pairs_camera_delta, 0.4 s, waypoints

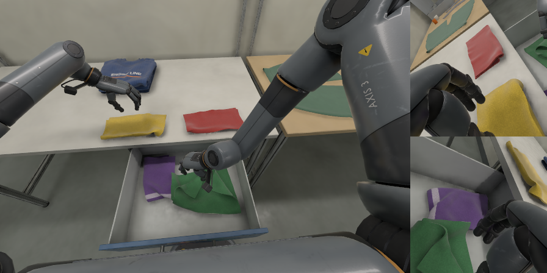R -43 148 599, 5 62 78, -88 -34 33, 57, tips 17 10 123, 27 84 124, 6 84 125, -16 84 121. L -310 -118 624, 3 61 79, -96 23 -14, 42, tips 17 -18 124, 26 -76 125, 6 -76 125, -15 -76 121. Base. Head -5 52. Camera 1365, 0 -61 -79

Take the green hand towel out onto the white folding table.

R: position x=+70 y=-22 z=+21 rotation rx=+2.3 ry=+14.5 rz=+24.0 grip=-1 thumb thumb_x=+0 thumb_y=+0 thumb_z=+0 index index_x=+0 index_y=+0 index_z=+0 middle middle_x=+0 middle_y=+0 middle_z=+0 ring ring_x=+0 ring_y=+0 ring_z=+0 | L: position x=-1 y=+0 z=+0 grip=+1 thumb thumb_x=+0 thumb_y=+0 thumb_z=+0 index index_x=+0 index_y=+0 index_z=+0 ring ring_x=+0 ring_y=-1 ring_z=+0 | base forward=+0 left=+0 turn_left=+0.0
